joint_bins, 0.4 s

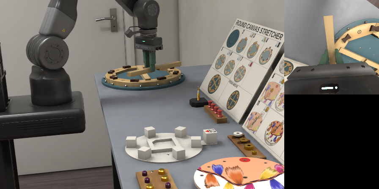R joints -26 29 106 -1 46 -4, 438 110 88, 0 -1 -100, -51 86 -1, 21. Torso joints 487. Base. Camera 161 -1666 488, 13 95 -27, 99 -15 -5

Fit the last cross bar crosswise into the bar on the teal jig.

85 135 116 129 134 228 1 128 128 128 128
